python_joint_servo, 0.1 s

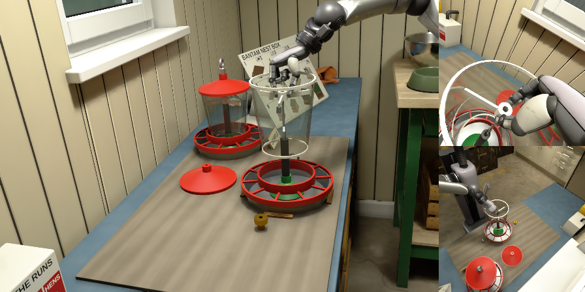R joints 138 40 58 104 100 46 -111, 537 -26 282, 3 40 -92, 100 1 3, 9, tips 13 23 104, 13 50 106, 6 38 53, -8 36 47. Torso joints 713. Base. Camera 333 934 569, 33 -86 -39, -94 -32 -10
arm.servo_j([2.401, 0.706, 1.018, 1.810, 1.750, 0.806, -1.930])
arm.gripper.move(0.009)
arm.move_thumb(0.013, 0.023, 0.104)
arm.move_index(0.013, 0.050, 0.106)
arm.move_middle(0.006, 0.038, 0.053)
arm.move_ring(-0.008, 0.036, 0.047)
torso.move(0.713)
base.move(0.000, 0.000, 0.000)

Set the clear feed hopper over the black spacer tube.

arm.servo_j([2.372, 0.711, 0.970, 1.863, 1.656, 0.737, -1.855])
arm.gripper.move(0.000)
arm.move_thumb(0.015, 0.043, 0.097)
arm.move_index(0.017, 0.029, 0.097)
